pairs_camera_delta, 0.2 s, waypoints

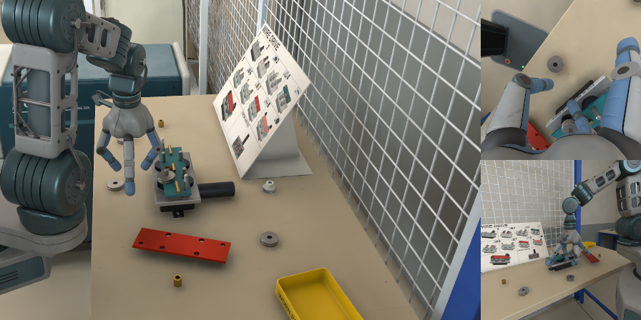R -253 9 1233, -6 84 54, 99 -4 16, 43, tips 0 -31 157, 119 0 142, 0 31 157, -120 0 142. Base. Camera 773, 6 -84 -54

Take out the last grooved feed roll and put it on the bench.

position x=+28 y=-9 z=-20 rotation rx=+0.5 ry=-7.5 rz=-4.9 grip=-1 thumb thumb_x=+0 thumb_y=+0 thumb_z=+0 index index_x=+4 index_y=+0 index_z=-3 middle middle_x=+0 middle_y=+0 middle_z=+0 ring ring_x=-4 ring_y=+0 ring_z=-4 | base forward=+0 left=+0 turn_left=+0.0
